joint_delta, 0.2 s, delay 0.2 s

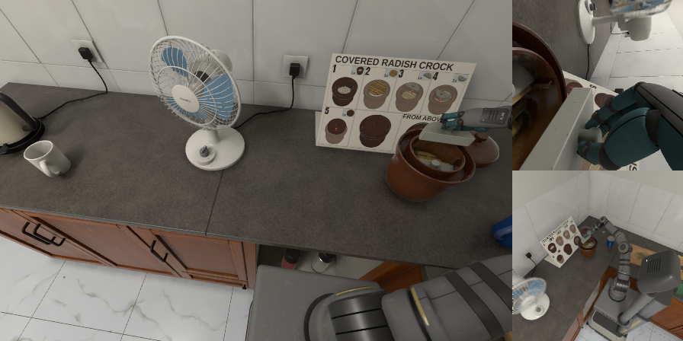R joints 74 52 60 57 10 77 -127, 528 -256 224, 59 0 -81, 13 99 10, 13, tips 13 27 104, 18 52 105, 3 54 105. Torso joints 485. Base. Camera 13 168 643, 59 9 -80, 15 -99 0

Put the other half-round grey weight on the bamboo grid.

R499512494495493510488487t501512496i500493497m501493497 B500500500
